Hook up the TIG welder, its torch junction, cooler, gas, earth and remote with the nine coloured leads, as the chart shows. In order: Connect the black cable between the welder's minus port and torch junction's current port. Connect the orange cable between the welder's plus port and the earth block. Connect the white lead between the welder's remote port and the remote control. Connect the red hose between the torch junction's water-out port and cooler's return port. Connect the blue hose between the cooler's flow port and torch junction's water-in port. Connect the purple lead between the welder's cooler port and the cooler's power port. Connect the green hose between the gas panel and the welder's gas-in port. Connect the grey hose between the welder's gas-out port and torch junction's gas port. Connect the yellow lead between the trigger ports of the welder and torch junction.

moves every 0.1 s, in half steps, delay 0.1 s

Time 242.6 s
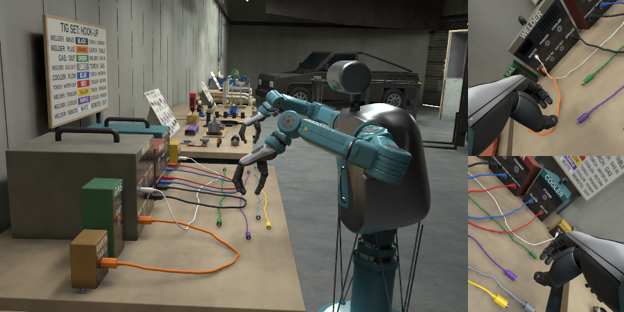C512 R520597770499600506400498503026t515526624i523568625m506568625e605564805 L513597566498600492600502502025t515473624i524433625m506432625e601566536

R497584501 L499584502i500499500
R497562501 L499564502t500502500
R499540502 L499540502
R499520502 L500518500
L500506500
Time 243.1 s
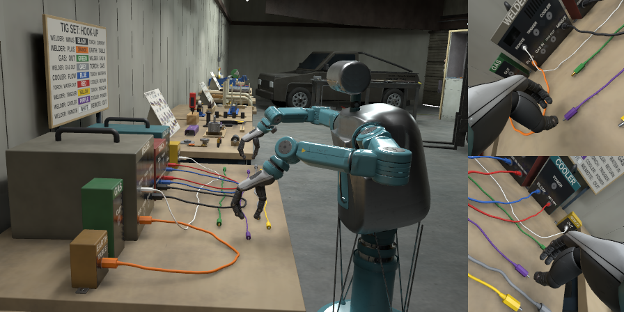C512 R519614770499600506400498503026t515526624i523568625m506568625e607567805 L513614566498600493600502502027t515474624i524432625m506432625e603567536

hold
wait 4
R498500499 L497500501
hold
hold
hold
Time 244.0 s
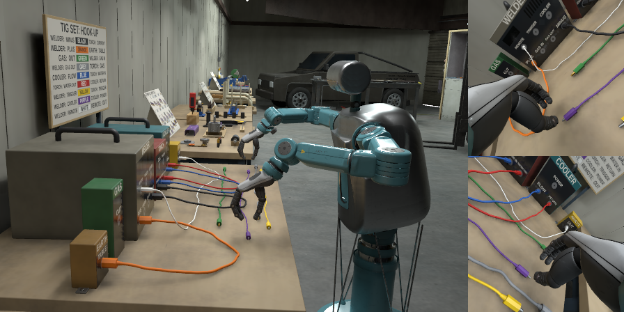C512 R519614770498600506400498503026t515526624i523568625m506568625e607568805 L512614566498600493600502502027t515474624i524432625m506432625e602568536

R501510496 L498510506
R500524490 L498524513
R498540482 L500542522
R499550477 L500550524
R501550481 L499548519
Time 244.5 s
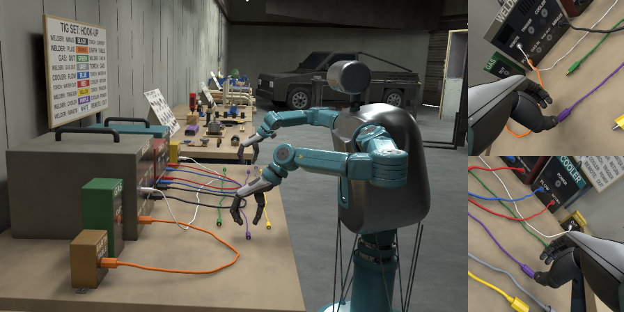C512 R519620768498600506400498503026t515526624i523568625m506568625e605569805 L512621569498600493600502502027t515474624i524432625m506432625e601569536

R501542488 L499542512
R501532496 L499532504
R500524500 L500524500
R500512500 L500514500
hold
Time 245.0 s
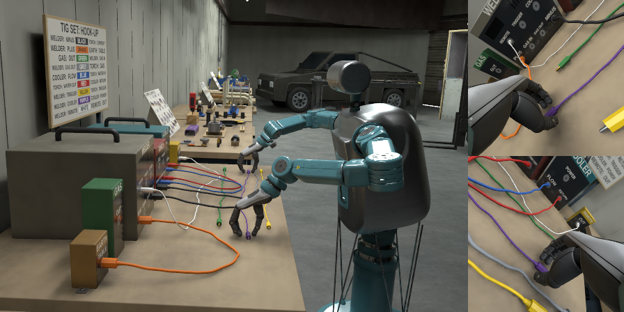C512 R519630766498600506400498503026t515526624i523568625m506568625e603571804 L512630571498600492600502502027t515474624i524432625m506432625e599572536

hold
Rt500504500i501495500m500495500 Lt500496500i500504500m500504500
hold
Ri500495500m500495500 Li500505500m500504500
Rt500504500i500495500m500495500 Lt500496500i500505500m500504500
Ri500495500m500495500 Lt501496500i500505500m500504500
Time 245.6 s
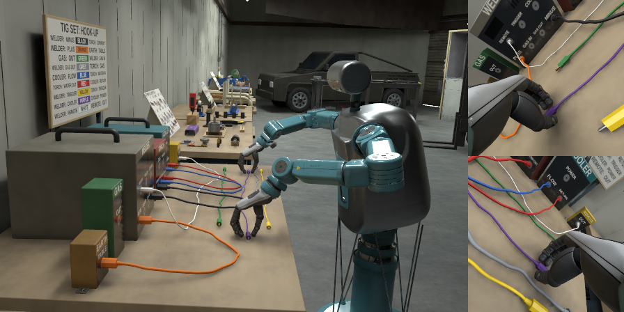C512 R519630765499600506400498503019t515529624i524563625m506563625e603571804 L512630571498600493600502502021t515472624i524436625m506436625e599572536

Rt500504500i500495500m500495500 Lt501496500i500505500m500504500
Rt500504500i500494500m500495500 Lt501495500i500505500m500504500
Rt500499500i500496500m500499500 Lt500495500i500505500m500504500
Rt501507498i499497498m500497498 Lt500499500i500501500m500504500
Rt502515495i498494497m500494496 Lt500498499i500502499m501500500
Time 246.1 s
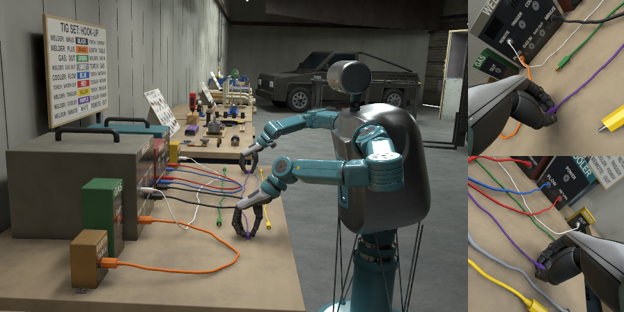C512 R519629765498600506400498503011t515531625i525557626m506557626e603571804 L512629571498600493600502502012t515469625i524443626m506442625e599572536

Rt502521492i498492496m500491495 Lt501490497i499505498m500502498
Rt502520493 Lt502482495i498508497m499505497
Ri498491497 Lt503478493i497510497m499509496
Li498510496
R498494499 L500494500
